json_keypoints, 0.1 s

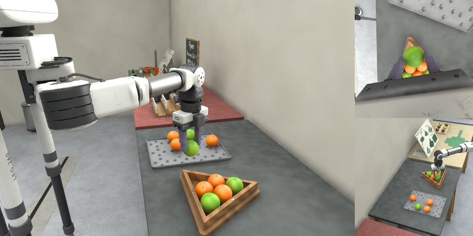R 654 -99 947, 0 0 -100, 83 55 0, 52. Base. Camera 516 -804 1325, 13 92 -37, 99 -14 -2
{"arm": {"points": [653.8, -98.4, 1067.5, 623.8, -118.7, 947.5, 684.0, -78.7, 947.5]}, "base": [0.0, 0.0, 0.000]}

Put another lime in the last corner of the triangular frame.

{"arm": {"points": [669.9, -137.5, 1056.5, 641.1, -157.7, 936.5, 699.4, -119.1, 936.4]}}
